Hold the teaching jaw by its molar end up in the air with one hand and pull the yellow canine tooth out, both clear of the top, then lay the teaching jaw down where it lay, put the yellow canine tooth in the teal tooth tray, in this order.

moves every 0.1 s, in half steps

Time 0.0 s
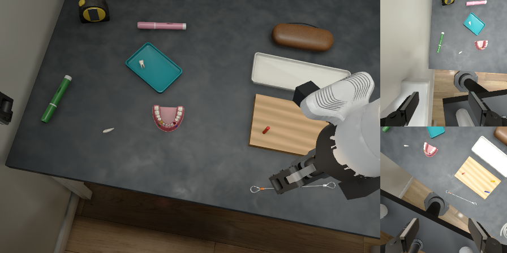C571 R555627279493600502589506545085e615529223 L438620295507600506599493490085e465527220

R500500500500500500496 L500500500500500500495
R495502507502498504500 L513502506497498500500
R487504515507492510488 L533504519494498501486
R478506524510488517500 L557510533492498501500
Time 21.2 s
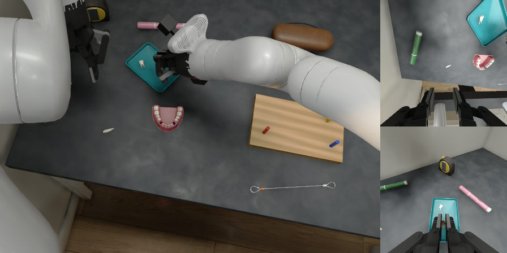C571 R501674352448574543564500577006e581568268 L464657330509589456599494508036e467572288

R500528500
R501540498
R500538500
R500532503
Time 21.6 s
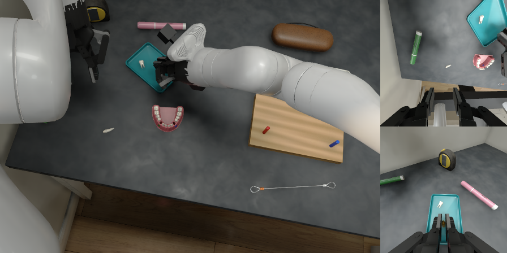C571 R501682352448574543564499577006e582571272 L464657330509589456599494508036e467572288

R500528500499500502500
R500518500
R502514501500500500513
R500510500
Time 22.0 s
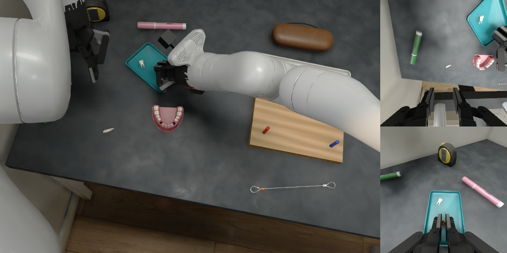C571 R501687352448574543564500577006e583575275 L464657330509589456599494508036e467572288

R498504499
hold
hold
hold
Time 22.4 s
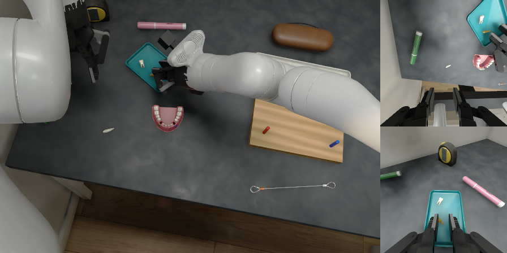C571 R501687351448574543564500577019e583575275 L464657330509589456599494508036e467572288

hold
R500482500
R500460500
R502432497
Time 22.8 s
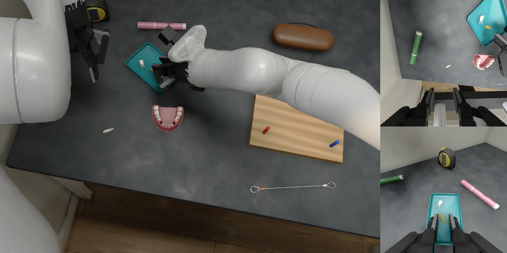C571 R501681352448573543564500577019e583572273 L464657330509589456599494508036e467572288

R510422490
R514422490
R513432492
R510452490
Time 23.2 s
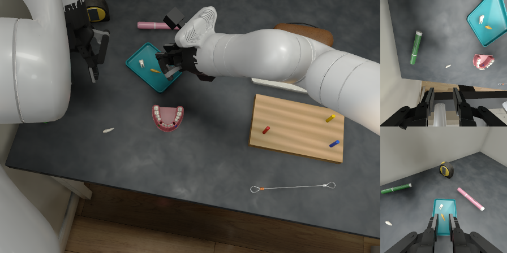C571 R504665349448574543563500577019e584562264 L464657330509589456599494508036e467572288

R507464493
R502478497
R501492498
hold
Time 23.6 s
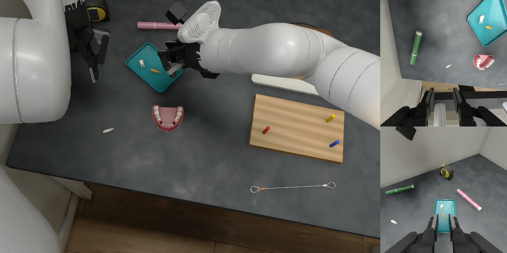C571 R505661348448574543564500577019e585559261 L464657330509589456599494508036e467572288

hold
hold
hold
hold
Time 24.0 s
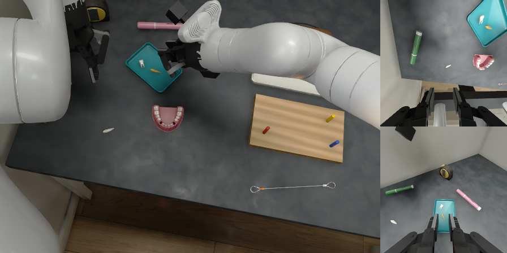C571 R505661349448574543564500577019e585559261 L464657330509589456599494508036e467572288

hold
hold
